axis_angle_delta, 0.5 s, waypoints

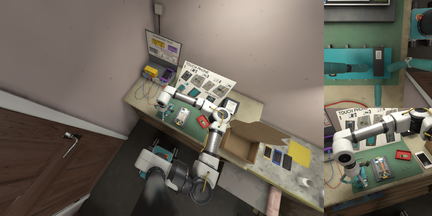R 414 155 817, 0 0 -100, -83 55 0, 42, tips 0 -28 168, 24 14 168, -24 14 167. Camera 134 23 1755, 32 16 -93, 45 -89 0

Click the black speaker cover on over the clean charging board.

position: -0.1 -0.1 -1.3; rotation: 0.98 -0.21 0.01 0.6; gripper: 4.2; thumb: 0.0 0.0 0.0; index: 0.0 0.0 0.0; middle: 0.1 0.0 0.0
